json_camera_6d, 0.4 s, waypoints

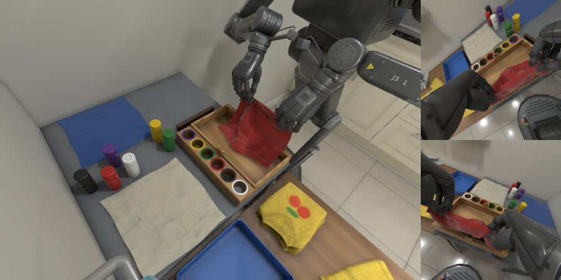R 135 -143 708, 19 78 60, -76 50 -41, 0, tips 14 50 120, 23 57 125, 4 58 125, -13 52 122, -28 54 109. L 220 -59 638, 5 41 91, 80 -57 21, 0, tips 15 -47 121, 17 -59 126, 4 -54 124, -12 -51 122, -28 -53 109. Base. Camera 608, 8 -62 -78
{"right": {"position": [0.135, -0.143, 0.708], "rotation": [0.620, 0.377, -0.688, -0.762, 0.497, -0.414], "gripper": 0.000, "thumb": [0.014, 0.050, 0.120], "index": [0.023, 0.057, 0.125], "middle": [0.004, 0.058, 0.125], "ring": [-0.013, 0.052, 0.122], "little": [-0.028, 0.054, 0.109]}, "left": {"position": [0.220, -0.059, 0.638], "rotation": [-0.599, -0.719, 0.353, 0.799, -0.565, 0.206], "gripper": 0.000, "thumb": [0.015, -0.047, 0.121], "index": [0.017, -0.059, 0.126], "middle": [0.004, -0.054, 0.124], "ring": [-0.012, -0.051, 0.122], "little": [-0.028, -0.053, 0.109]}, "base": [0.000, 0.000, 0.000]}

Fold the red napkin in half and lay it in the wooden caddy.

{"right": {"position": [0.131, -0.156, 0.684], "rotation": [0.595, 0.378, -0.709, -0.762, 0.545, -0.349], "gripper": 0.000, "thumb": [0.019, 0.070, 0.109], "index": [0.020, 0.039, 0.117], "middle": [0.005, 0.048, 0.121], "ring": [-0.013, 0.052, 0.122], "little": [-0.028, 0.054, 0.109]}, "left": {"position": [0.221, -0.072, 0.618], "rotation": [-0.607, -0.686, 0.402, 0.767, -0.638, 0.069], "gripper": 0.000, "thumb": [0.019, -0.068, 0.109], "index": [0.020, -0.039, 0.117], "middle": [0.005, -0.048, 0.122], "ring": [-0.012, -0.052, 0.122], "little": [-0.028, -0.053, 0.109]}, "base": [0.000, 0.000, 0.000]}
